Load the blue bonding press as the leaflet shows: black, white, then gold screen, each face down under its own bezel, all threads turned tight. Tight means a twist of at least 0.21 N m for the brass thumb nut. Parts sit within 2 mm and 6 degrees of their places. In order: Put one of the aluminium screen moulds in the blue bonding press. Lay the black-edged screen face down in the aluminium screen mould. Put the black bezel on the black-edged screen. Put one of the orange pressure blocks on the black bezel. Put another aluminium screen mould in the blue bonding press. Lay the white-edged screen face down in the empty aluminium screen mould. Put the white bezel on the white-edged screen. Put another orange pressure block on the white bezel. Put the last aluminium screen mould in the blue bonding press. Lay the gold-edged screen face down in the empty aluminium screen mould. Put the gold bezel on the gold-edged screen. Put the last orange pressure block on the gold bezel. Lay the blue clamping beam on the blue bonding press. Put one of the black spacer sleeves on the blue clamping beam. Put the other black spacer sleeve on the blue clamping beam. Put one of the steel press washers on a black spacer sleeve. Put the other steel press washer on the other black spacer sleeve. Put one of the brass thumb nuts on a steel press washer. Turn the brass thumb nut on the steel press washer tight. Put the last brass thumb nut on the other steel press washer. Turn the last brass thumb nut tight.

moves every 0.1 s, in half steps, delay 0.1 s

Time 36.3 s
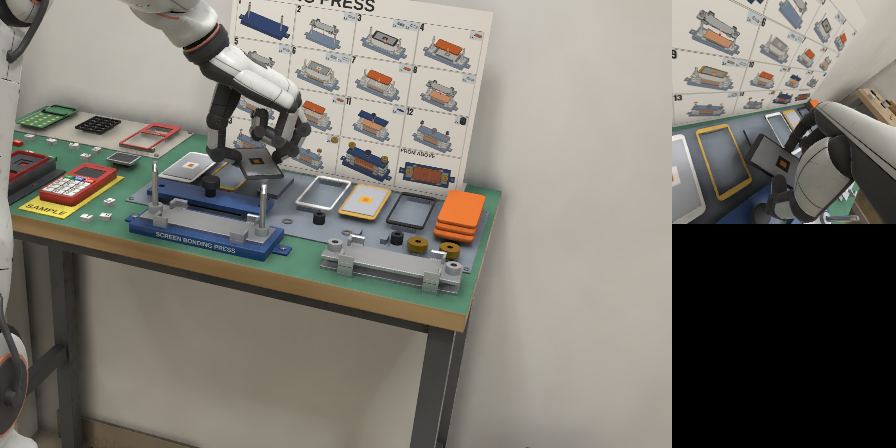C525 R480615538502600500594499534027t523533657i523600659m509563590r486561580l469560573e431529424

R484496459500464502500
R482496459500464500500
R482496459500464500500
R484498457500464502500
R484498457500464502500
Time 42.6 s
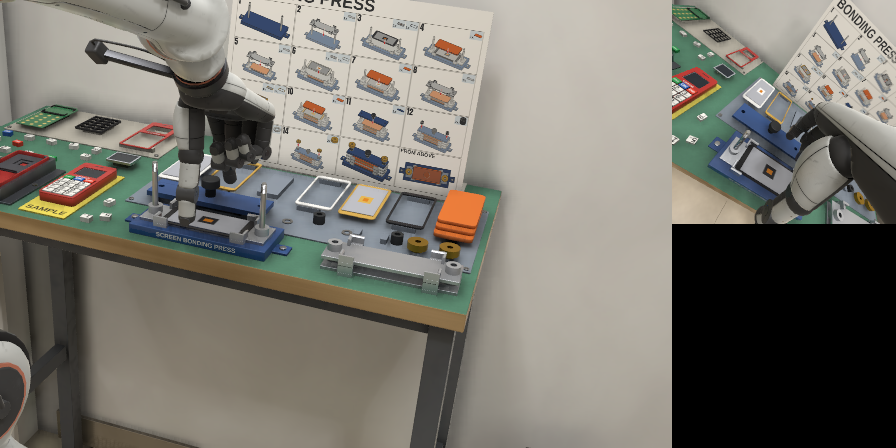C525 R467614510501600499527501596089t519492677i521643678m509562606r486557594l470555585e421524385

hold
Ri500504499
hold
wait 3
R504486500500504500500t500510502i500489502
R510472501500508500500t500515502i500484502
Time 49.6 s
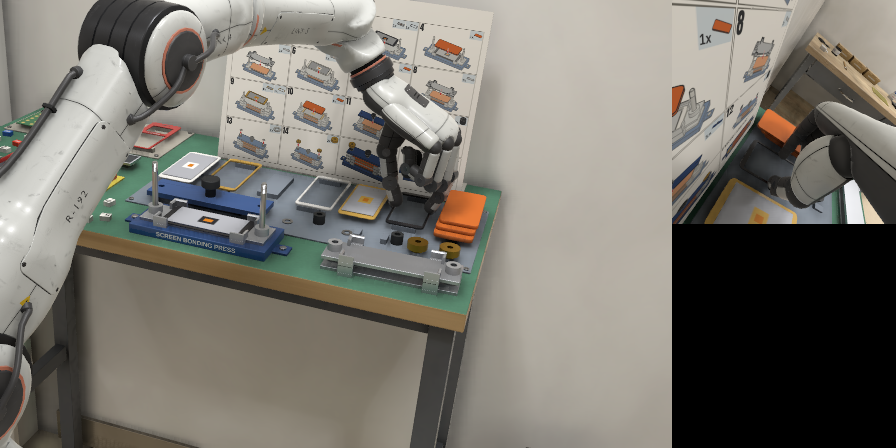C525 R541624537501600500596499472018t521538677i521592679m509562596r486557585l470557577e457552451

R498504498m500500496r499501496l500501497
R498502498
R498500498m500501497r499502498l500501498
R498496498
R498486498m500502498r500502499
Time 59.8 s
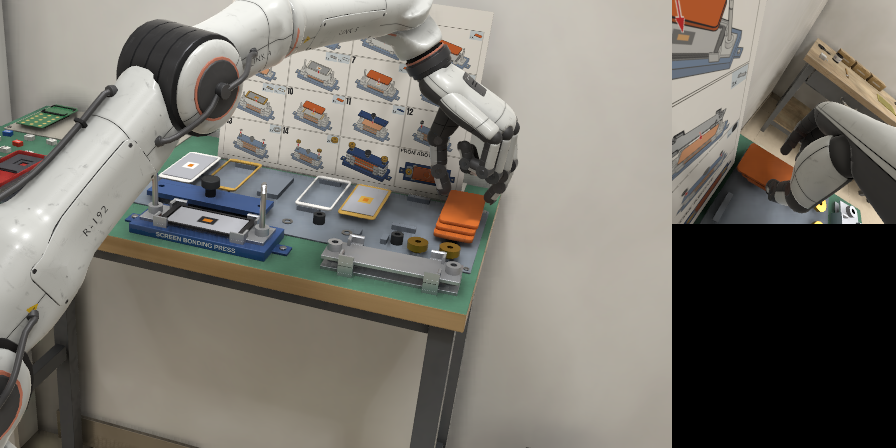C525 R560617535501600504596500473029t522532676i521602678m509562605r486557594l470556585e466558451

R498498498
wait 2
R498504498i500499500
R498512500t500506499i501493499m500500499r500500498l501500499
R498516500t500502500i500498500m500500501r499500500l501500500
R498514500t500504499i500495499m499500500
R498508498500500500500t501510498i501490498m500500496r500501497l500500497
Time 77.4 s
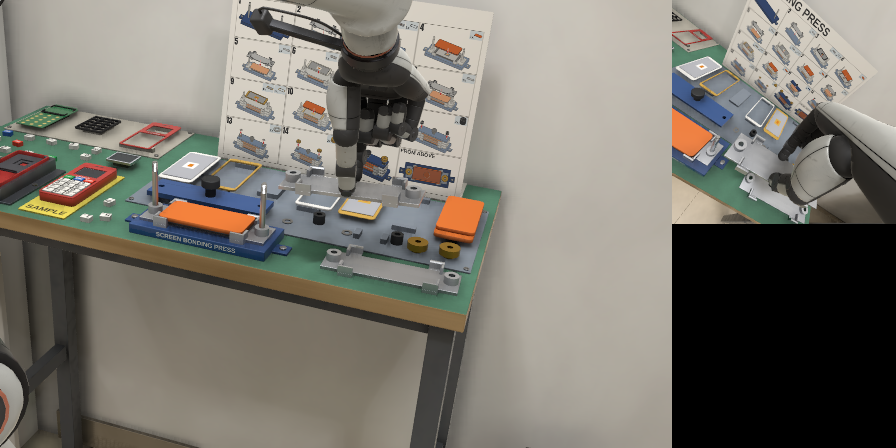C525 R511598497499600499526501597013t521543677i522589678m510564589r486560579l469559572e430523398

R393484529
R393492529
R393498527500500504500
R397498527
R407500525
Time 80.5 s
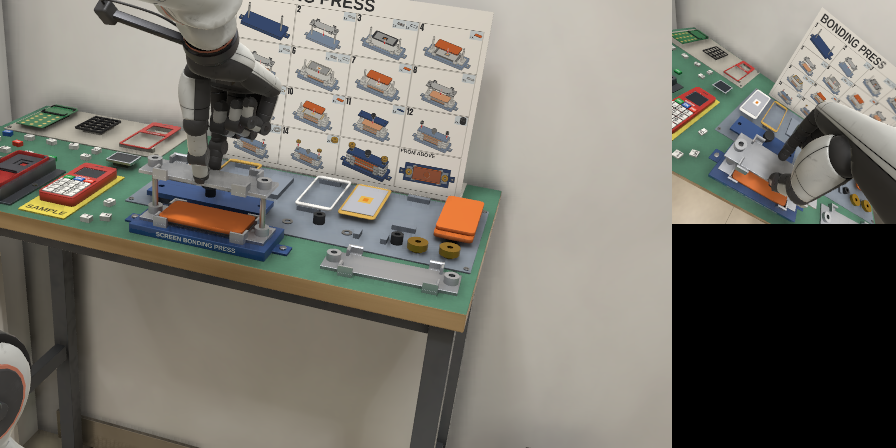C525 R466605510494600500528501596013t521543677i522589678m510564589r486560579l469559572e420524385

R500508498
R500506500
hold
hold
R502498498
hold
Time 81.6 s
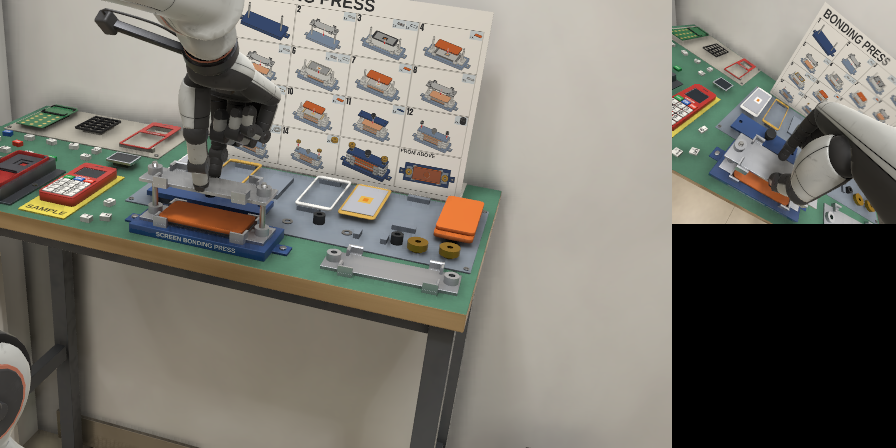C525 R466607510494600500528501596013t521543677i522589678m510564589r486560579l469559572e421524385

R500530498
R500532500
R500528500
R500522498
R500514498
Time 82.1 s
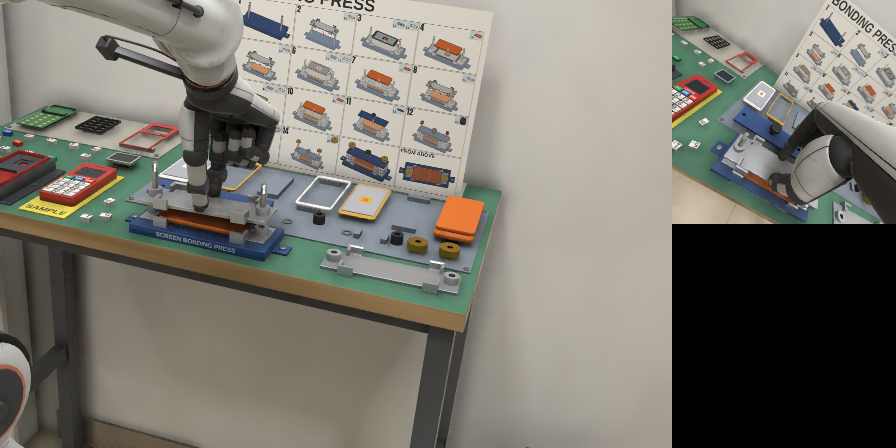C525 R466615510494600500528502596013t521543677i522589678m510564589r486560579l469559572e421523387

R500510500
R500504500
hold
R500500498
hold
Ri505472490r499501500
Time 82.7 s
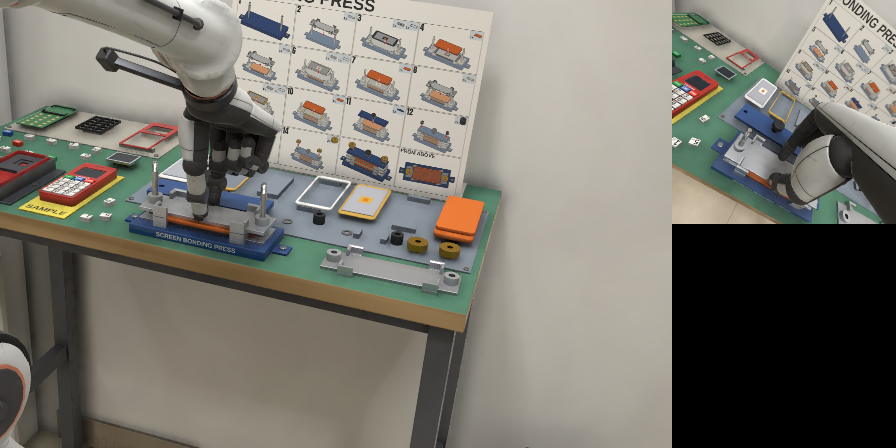C525 R466618510494600501528501596013t521543677i522589678m510564589r486560579l469559572e422523387

Rt502521493i503480493m499500503r500499502l501499502
Rt501506498i501496498m499498509r500497509l501497508
Rt500494499i500507499m500496512r500498507l501498507
Rt500493500i500509500m500499511r500499505l501498509
Rt500491500m500500507r500500503
Rt500496500r500500503
Rt500499500i499500500m500500503r500500503l500500502
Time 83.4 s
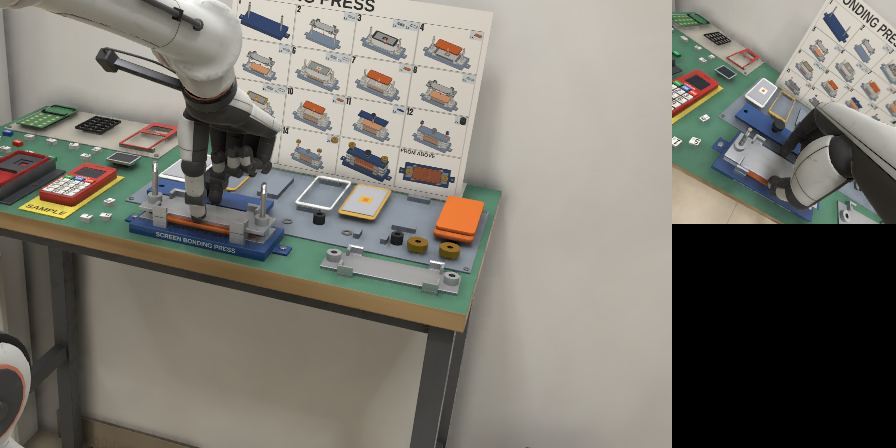C525 R466618510494600500528501596022t521536676i522598678m509562603r486558589l470555583e422523387

Rt500501500r500500503l500500501
R500492500500500498500r500500503
R500484500500500496500i500499500r500499502
R498476498498500492500
R498474498497500490500
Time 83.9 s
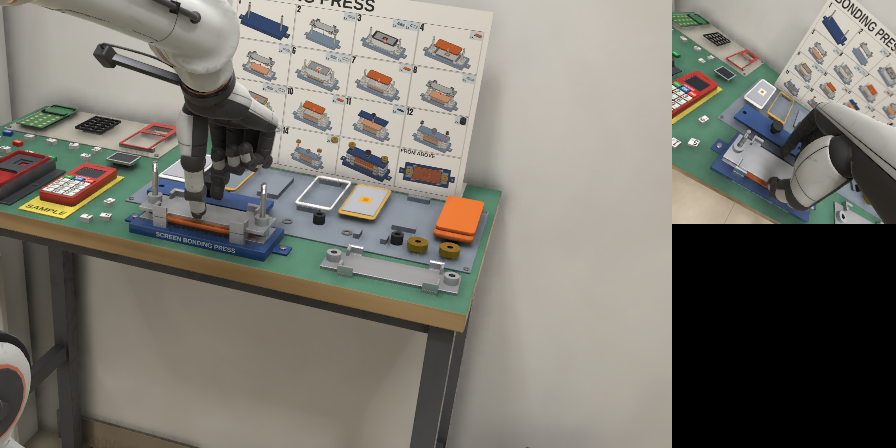C525 R466616510496600500528501596023t522535676i521598678m509561605r486557593l470555585e421523387

R498482500498500492500
hold
hold
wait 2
Rt499495502i499507502
Rt499480503i499522503
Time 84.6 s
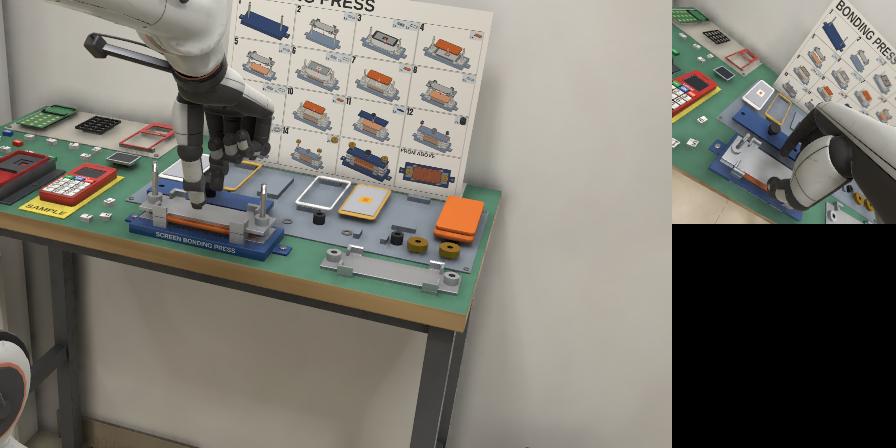C525 R466613510500600499528501596023t522535676i522598678m509561605r486557594l470555585e421524385

Rt500463501i500539500
Rt501459497i501540496
Rt501471496
Rt500484497i500511497
Ri500503499
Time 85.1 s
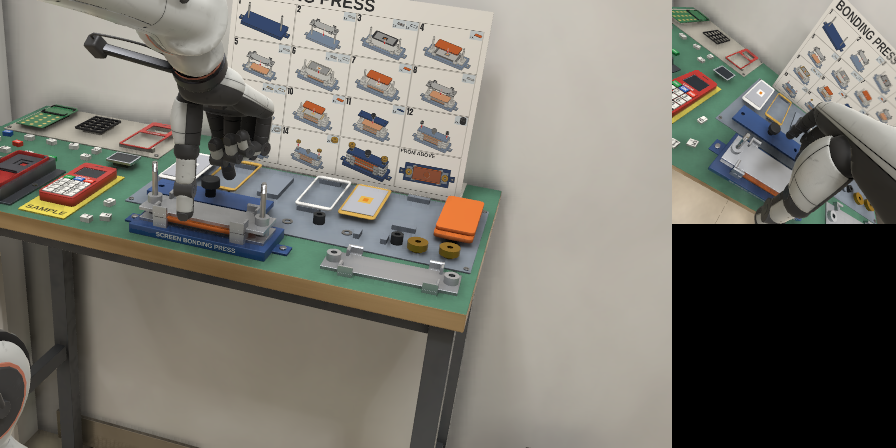C525 R466613510500600499528501596087t521494677i521642678m509562606r486557594l470555585e421524385

hold
hold
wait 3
R500486500500504500500t500504501i500490502
R498470504500510500500t500509502i500484502
R495460514500520500500t500514501i500484501
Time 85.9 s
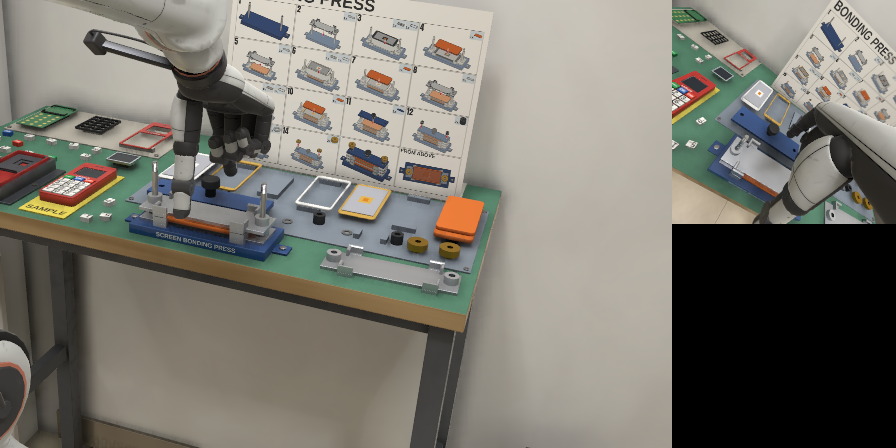C525 R466611510500600499530501595094t521487676i521641678m509562606r486557594l470555585e421524385

R491460526500530500500t500513500i500489500
R490466539500534500500t500510500i500489500
R488474545500536500500t500510500i500488500
R486486549500536500500t500512500i500489500
R486490549500534498500t500511500i500489494
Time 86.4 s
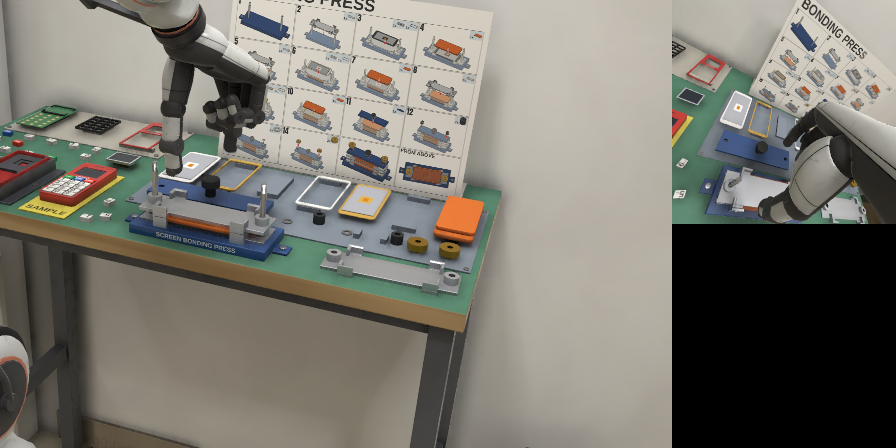C525 R464603519500600499556501583063t521506677i522619678m509562606r486557594l470555585e424523389

R487494551500534498500t500510500i500488487
R487496551500536498500t500509498i500494491
R485500553500536500500t500510492i500496491
R485502551500534500500t501511484i501498494
R486504549500534498500t501507495i500498500m500500499
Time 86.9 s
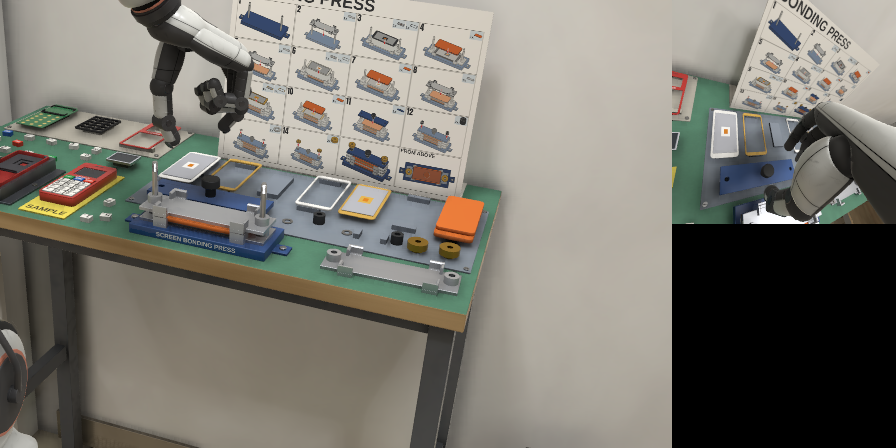C525 R460602534500600499581501559038t522524672i522605664m509562606r486557594l470555585e426524406

R486504549500536498500t500507504i501491496m500500496r500501497l501501497
R487506551500536500500t500499502i500499498m499500500r500500501l501500500
R487510551500534500500t500501493i500502501m500500501r500500501
R486514549500534500500t500504493i500500502m500501500r500500499l500500499
R486516547500534500500t499510495i501492498m500500495r500500496l500500496
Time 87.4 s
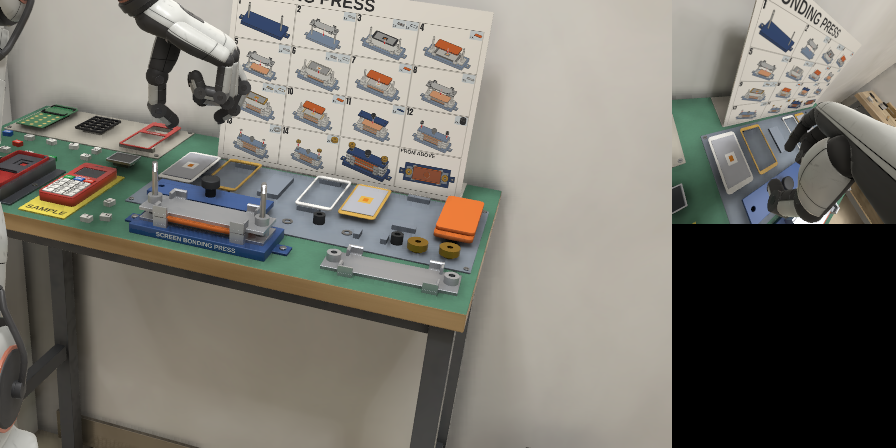C525 R457603546501600499595500531031t523529667i522602662m509561605r486557594l470555584e425530428

R488520545500534500500t500509498i502490496r500500496l501500496
R488524543498534500500t500505498i501495497m500500495r500500496l501501496
R490530539498534500500t500492499i499508500m500500505r500500504l500500504
R492538534500536500500t500492495i499508498r500500503l500499503
R493546526500534500500t500492498i499508501l500499503
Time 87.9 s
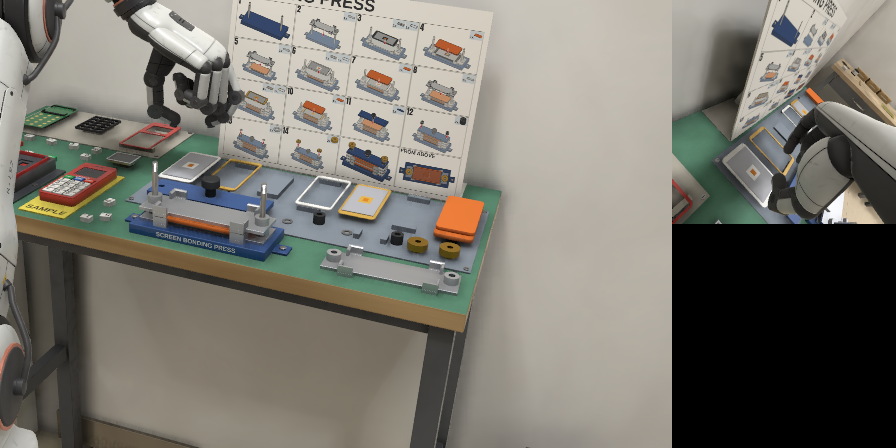C525 R453610560501600498600499495024t522535661i523599660m509562602r486557591l470556582e423544451

R493550520500532500500r500500502l500500501
R497552514500524500500
R500548508500514502500t500499501
R502532502500506502500
R502512498
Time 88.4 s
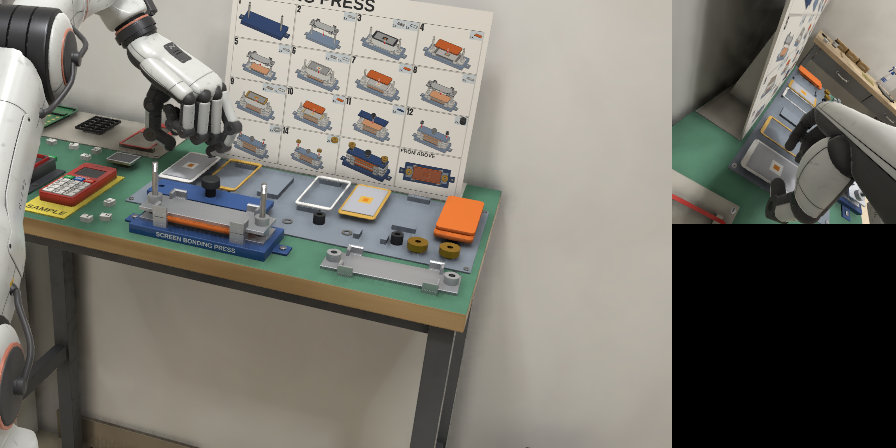C525 R452624564501600498596499472032t523529659i523604661m509562605r486557594l470555584e422560466

R500500496500500500500
hold
hold
R502498498
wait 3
R502498496
hold
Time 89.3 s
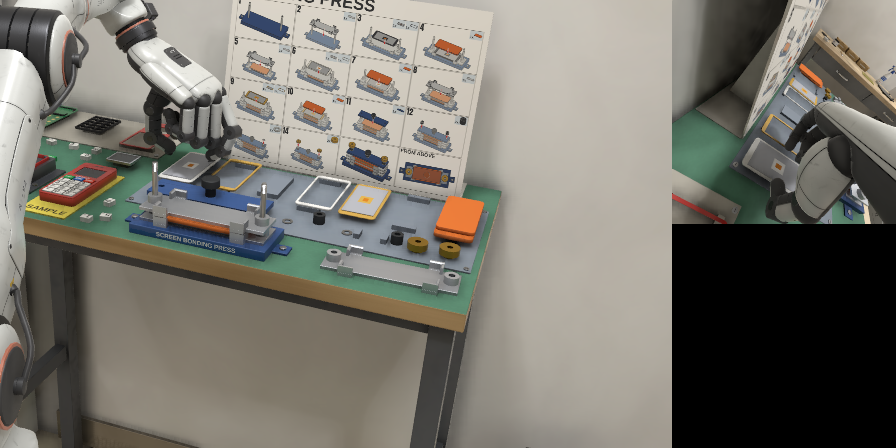C525 R452625564501600498596499472032t523529660i523604661m509562605r486557594l470555584e422560466

hold
R502498498
hold
R502502498
R502512498
R502520498
R502520498
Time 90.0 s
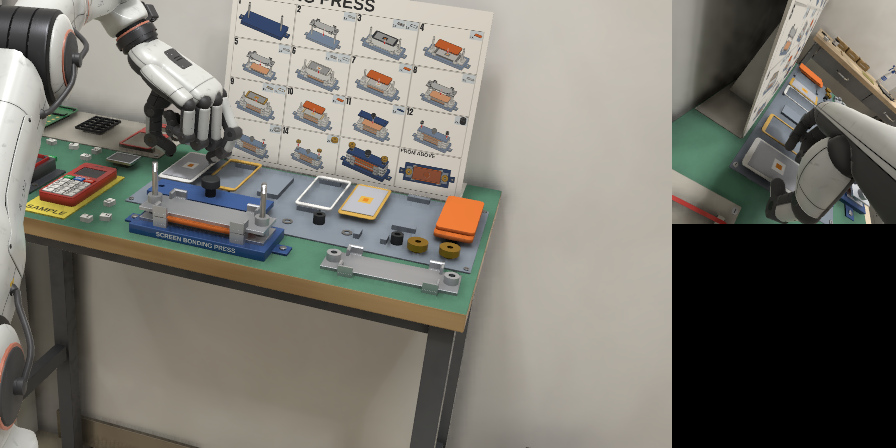C525 R452626564501600498596499472032t523529660i523604661m509562605r486557594l470555584e422560466

R500514498
R502508498
R502504498
hold
hold
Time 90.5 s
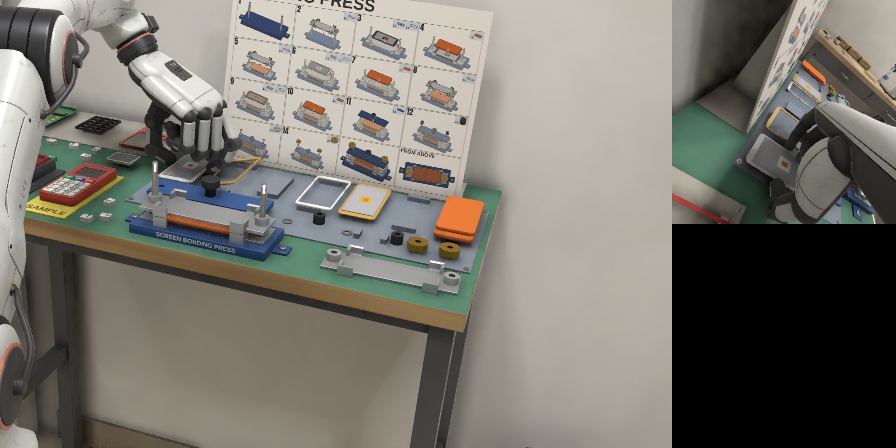C525 R452630564501600498596499472033t522529660i523604661m509562605r486557594l470555584e422560466

Rt500503499i500499500
Rt500506498i500495499m500500498r500501498l501500499
Rm500500496r500500496l501501497
Rt500504499m500500495r500500496l501500496
Rm500500496r499500496l500501497
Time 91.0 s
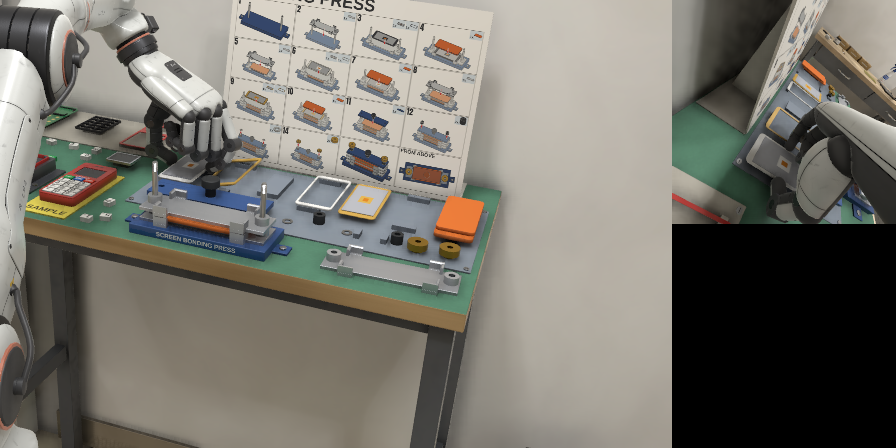C525 R452630564501600498596499472030t522531659i523602660m509562603r486557592l470556583e422560466

Rm500500497r499501497l500501498
R500498498m500500498l500501498
hold
hold
Rt501502499m500500499r500501499
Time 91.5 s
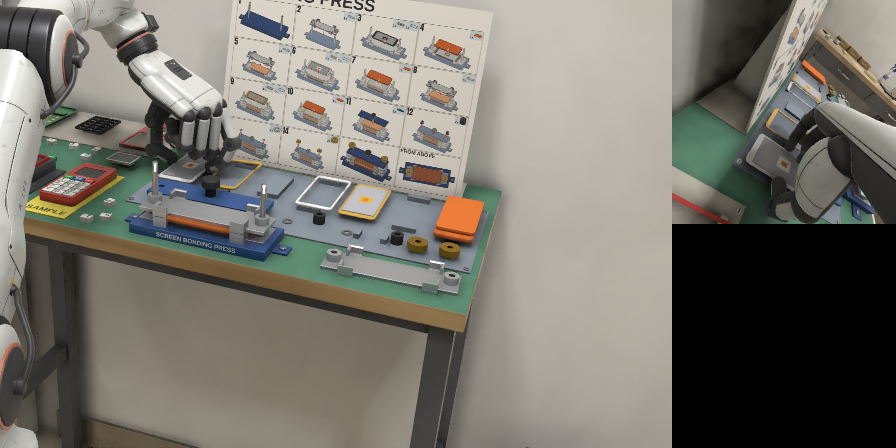C525 R452629564501600498596499472029t522532658i523601660m509562598r486558588l470557579e422560466

R502500496
Ri501498499r500501499
R500500498t500502499i500498499m500500499
Rr500500499l501500499
Rt500502499i500498499
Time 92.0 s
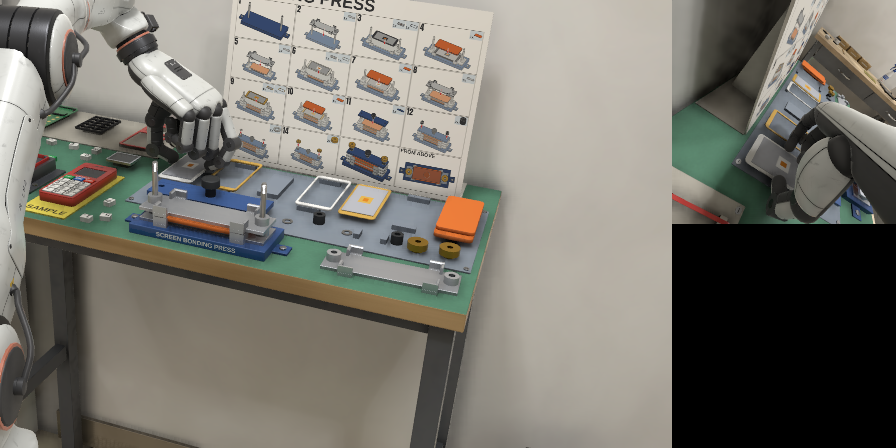C525 R452629564501600498596499472027t523533657i523600659m509562597r486558587l470557578e422560466

Rt500503499m500501498r500501498l500501498
Rt501504499i501497499m500501497r500501497l500501498
R502498498t500502499i500498499
Rm501500500r500500499
R502496498t500503499
Ri501497499m500500499r499501499
R502492498
R502482498t501505499i501495498m500500497r500501498l500500498
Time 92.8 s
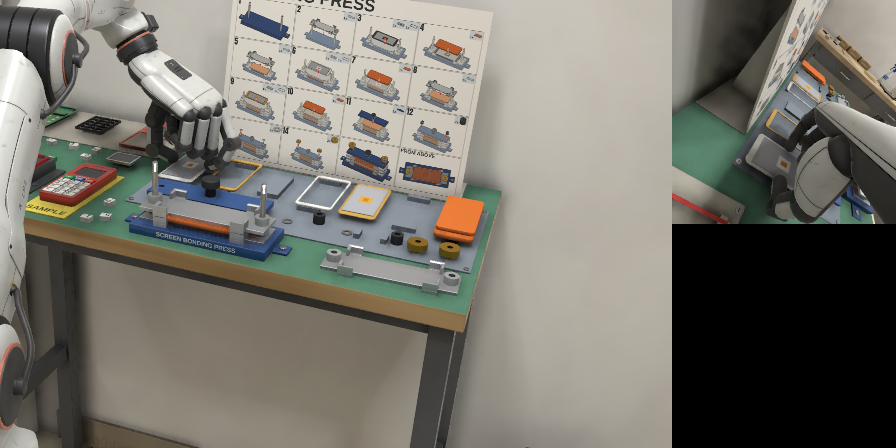C525 R452629564501600498596499472027t523533656i523600659m510563595r486559584l469558576e422560466

R502472496500496500500m500501497r500501497l500501498
R502460494500486500500
R503450490500478500500
R505442482502470500500t500502499i500498499m500500499r500501499l501500499
R507446476502466500500i500499499m500499502r500500501l501499501
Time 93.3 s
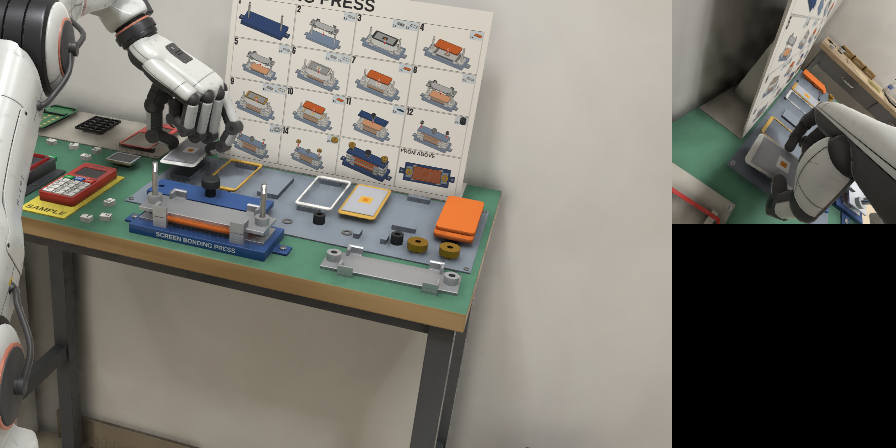C525 R452623564501600498598499479027t523534656i523600658m509564591r486560581l469559574e422555462

R508452468500464500500m500499503r500499503l501499502
R510458461500464500500
R512464455500464500500m500500503r500499503l501499502
R514468453502464500500
R513474449502464502500
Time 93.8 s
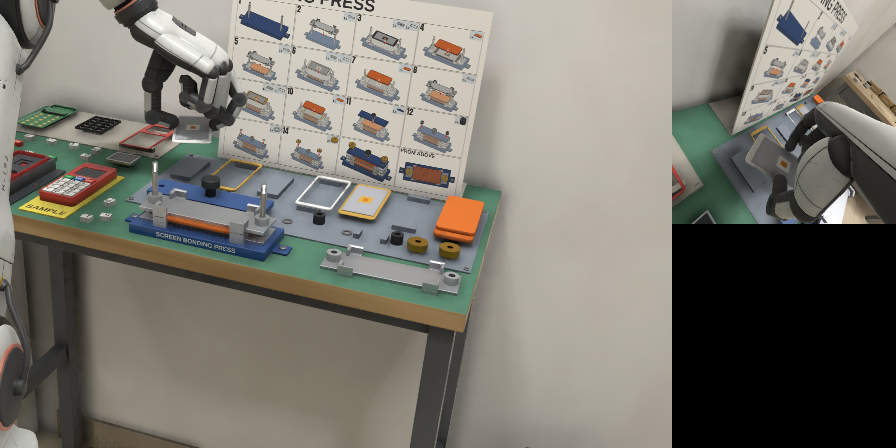C525 R455610555501600498599499515026t523534656i523600658m509563594r486559584l469558576e424537442

R513480447500464502500
R515484447500464500500
R515486447500464500500
R515488445502464500500
R515490445502466500500
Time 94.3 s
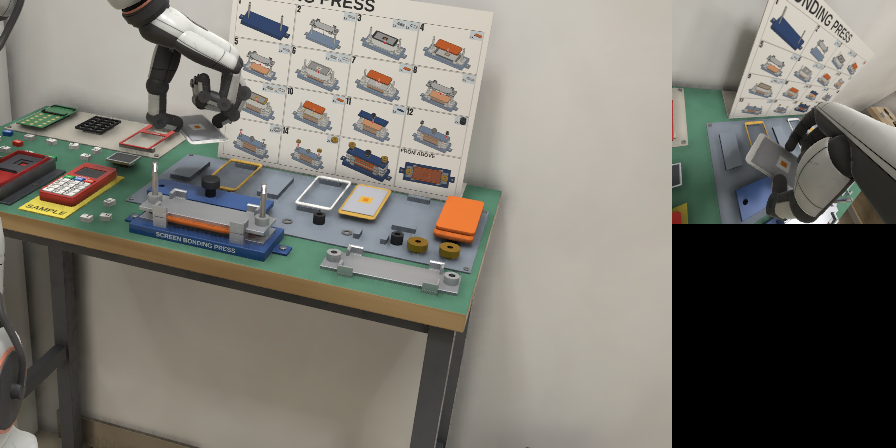C525 R458605542501600498588500548026t523534656i523600658m509563595r486559585l470557577e426527419

R515492443500466502500
R515494445500464502500
R515496445500464500500
R515498445500464500500
R515502445500464502500
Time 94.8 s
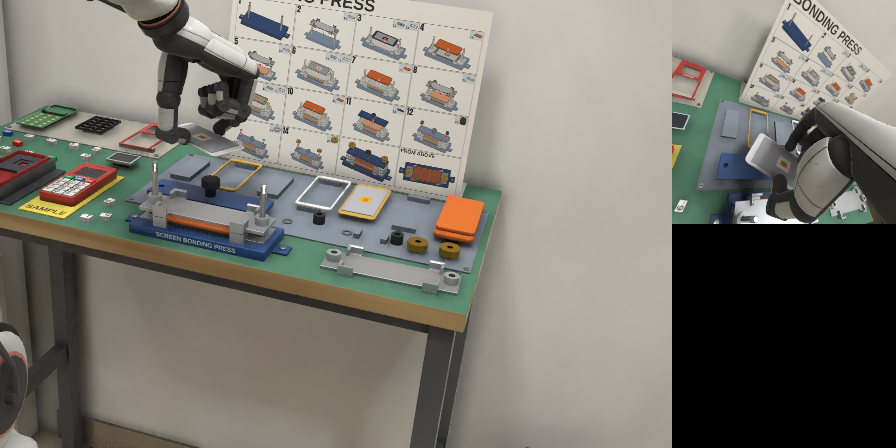C525 R462604527501600499566500575026t523534656i523600658m509563595r486559585l470557577e426523398

R515504447500464502500
R515510449500464500500
R514520451500466500500
R512540459498474502500
R511558471498482502500
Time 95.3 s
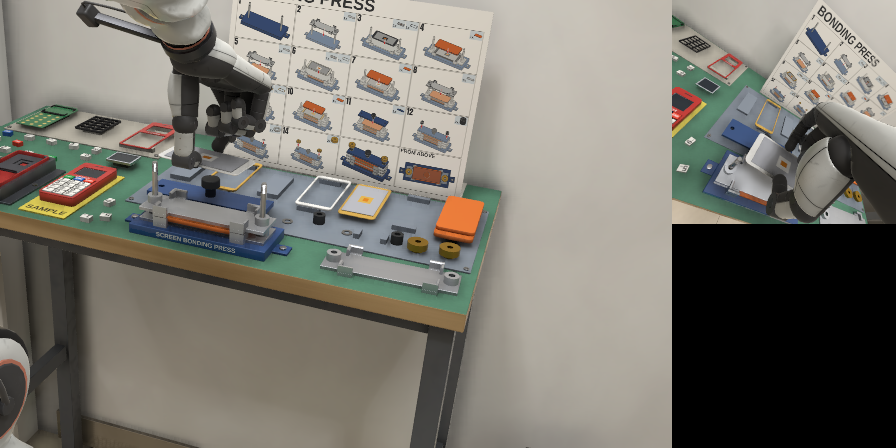C525 R465606513501600499536500593026t523534656i523600658m509563595r486559585l470557577e422524385

R505558486500490500500
R502546494
R500526498
hold
hold
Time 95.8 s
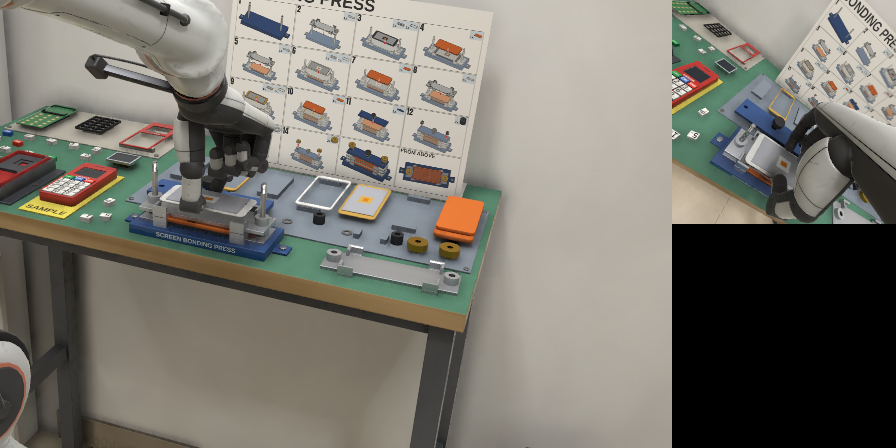C525 R467619509501600499528501596026t523534656i523600658m509563595r486559585l470557577e421523386

hold
R500500500
hold
R500502500
R498502500498500500500
R498504500
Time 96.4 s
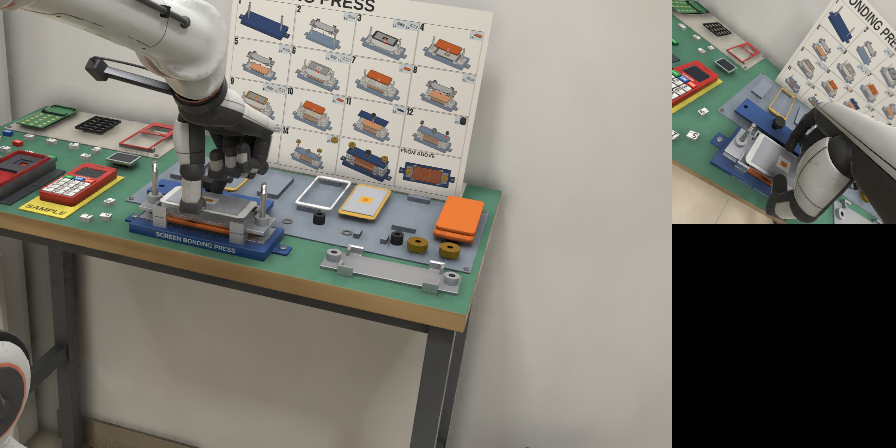C525 R467620509501600499528501596026t523534656i523600658m509563595r486559585l470557577e421523386

R500502500
R502504500
R502506498
R500508498
R500506498
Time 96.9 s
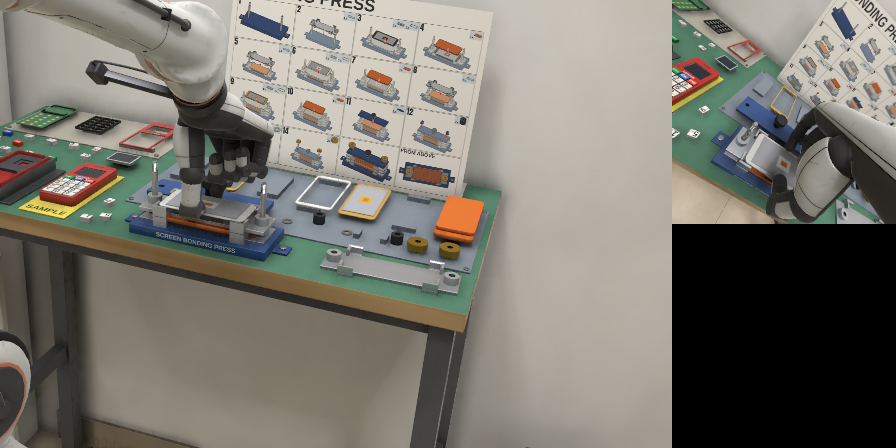C525 R466621509500600498528502596026t523534656i523600658m509563595r486559585l470557577e422523387

R500506500
R500506500
R500506500
hold
hold
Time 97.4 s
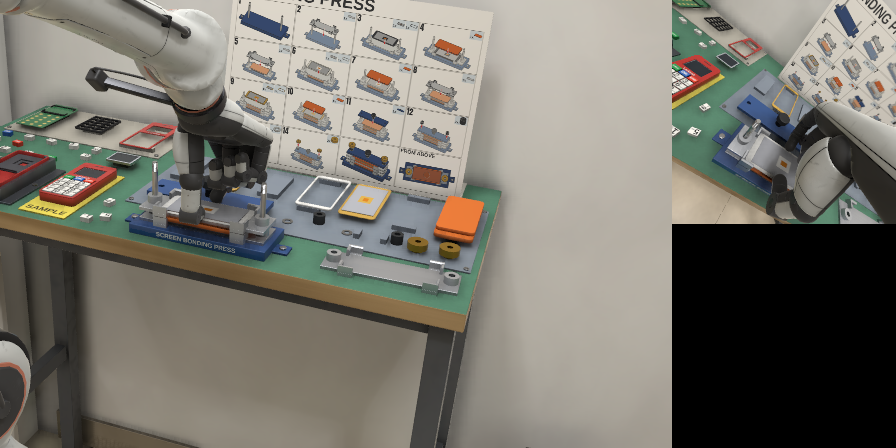C525 R466623509501600498528502596026t523534656i523600658m509563595r486559585l470557577e422523388

R500500498
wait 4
R500500500
hold
hold
R500502500t500501500m500499502r500500501l501500501
Rt499499501i499501502m500499505r500500503l500499502
Rt500496505i499504505m500500508r500499507l500500504
Rt501495504m500500508r500499507l500500505
Rt500495504i499504504r500498505
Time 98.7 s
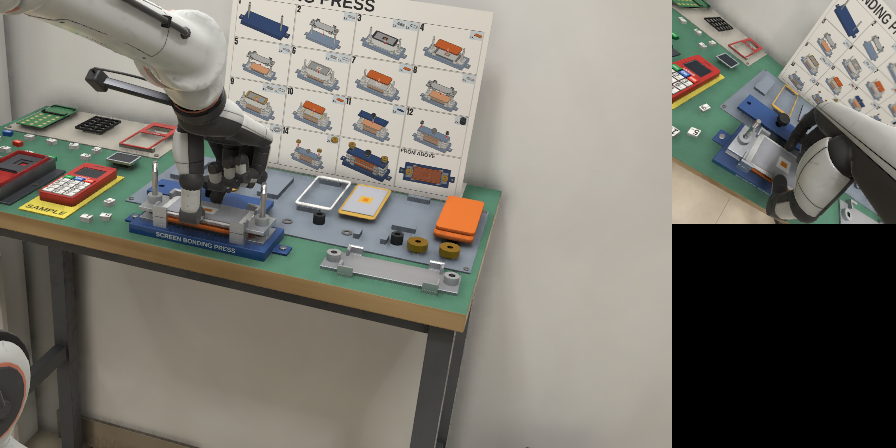C525 R466623510501600498528501596027t522533657i523602660m509562600r486558588l469557579e422523388

Rt499494503i499501501r500499502l500500502
R500502496t500493503l500499502
R500496496t499493503
R500482498t498497502
R500468500t499501501
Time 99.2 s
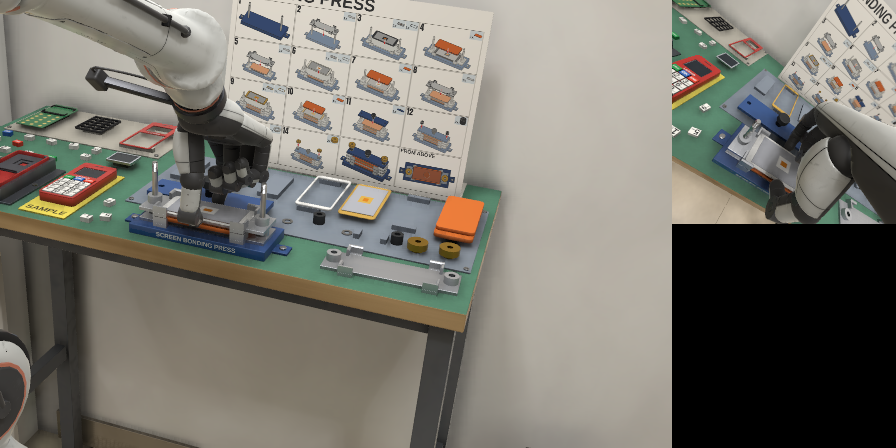C525 R466623509500600498528502596035t522527661i522605663m509562605r486557593l469556584e422523388

R500464500t500502500l501500501
R500466498
R500476498500500502500
hold
R502498500
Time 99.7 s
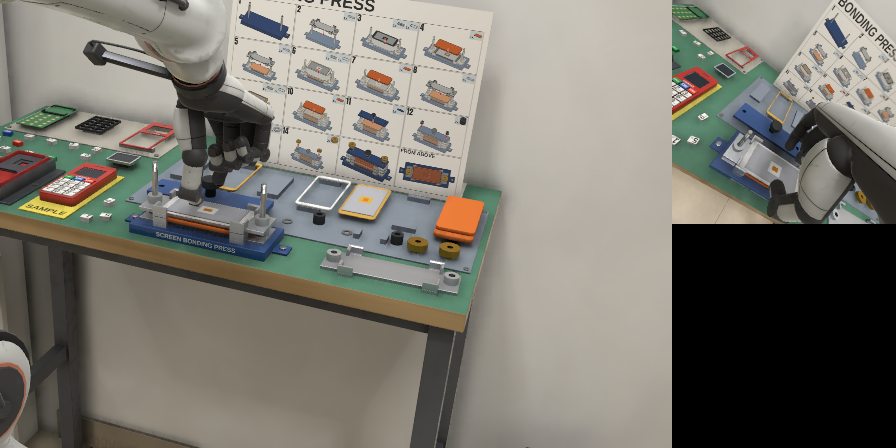C525 R466615509500600499528501596034t522528662i522605663m509562605r486557593l470556585e421524385

hold
hold
Rt501499501i500502502
Rt502493506i499511509
Rt501477514i498527514
Rt500467513i500531511
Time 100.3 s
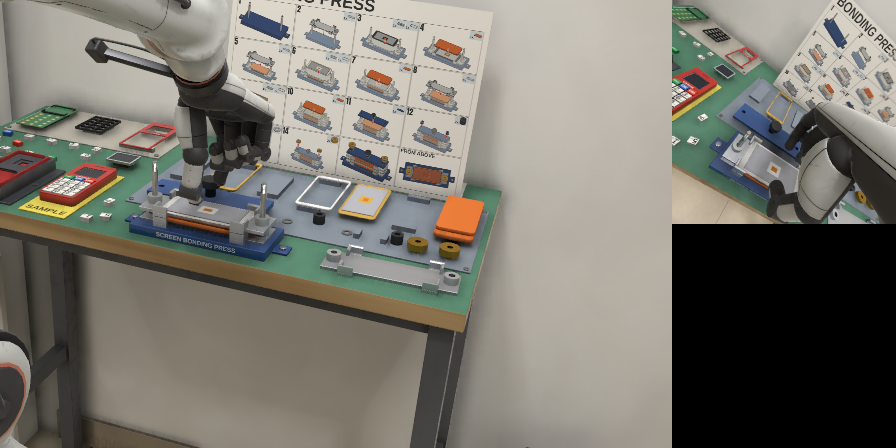C525 R466615510500600498528502596039t523526664i521609667m509562605r486557593l470556585e421523386

Rt498471507i501524504
Rt501481500i502511500
Rt499491498i501507498
Rt499495499
hold
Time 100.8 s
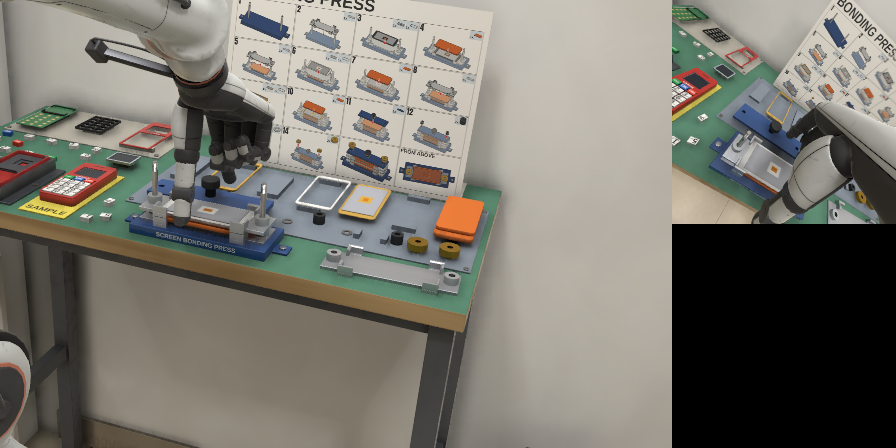C525 R466615510500600498528502596095t523487676i522643678m509562605r486557593l470556585e421523386

R500498500t500506501i499500500
R508498508502506500500t500513502i500495500
R517498515502512500500t500514502i500491500
R525498521500522500500i500490500
R529498527500530500500t500505500i500490500
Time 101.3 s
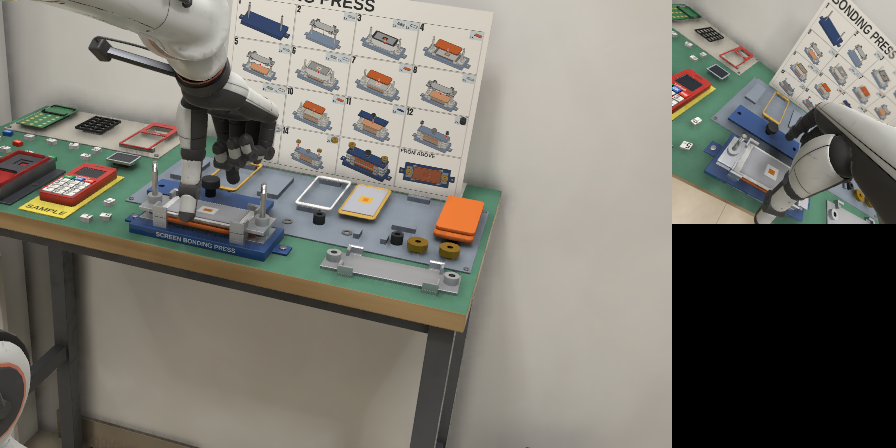C525 R468614511500600499532501595083t521495677i522636679m509562605r486557593l470556585e422523387

R531498528500534498500i500490500
R531500528500534498500t500502498i500490500
R529498527500534498500t500508499i500490499
R529498527500536498500t500511500i500490500
R529498529502536498500t500511500i500489500
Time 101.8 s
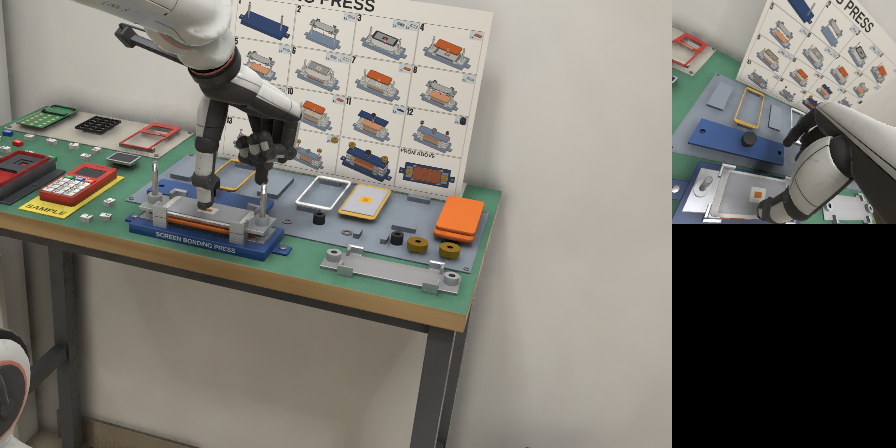C525 R475615518499600499557502582068t522502677i521621678m509562605r486557593l470556585e426523396

R529498529502534498500t500512500i500488500
R531498526500536498500t500511500i500488500
R529500527500536498500t500510500i500494500
R529500527500534498500t500510500i500495500
R529498527500534498500t500510500i500496500
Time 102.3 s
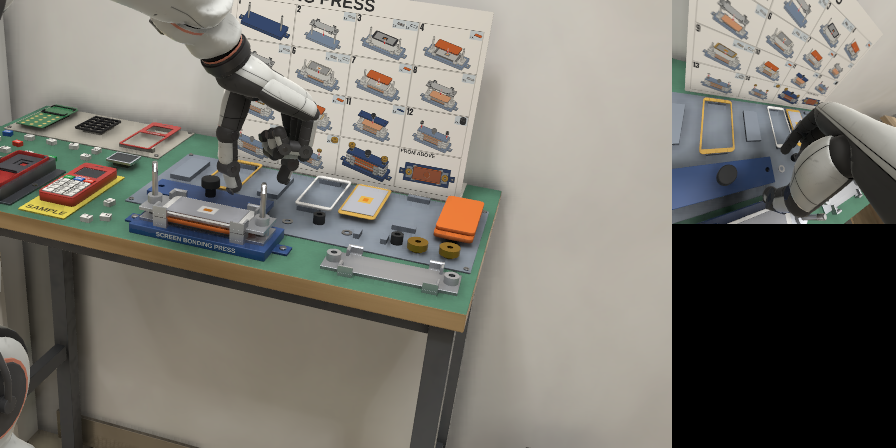C525 R484614527499600499583501556039t522522677i522603678m509562605r486557593l470556585e429524408

R529498529500534498500t500500499i500497500
R529500529500534498500t500508499i501488498m500500498r500501498l500500498
R529500527500534500500t500504500i500499500m499500500r500500501l500499500
R529500527500536500500
R529498527500536498500i499502500m500500501r500500501l500500501
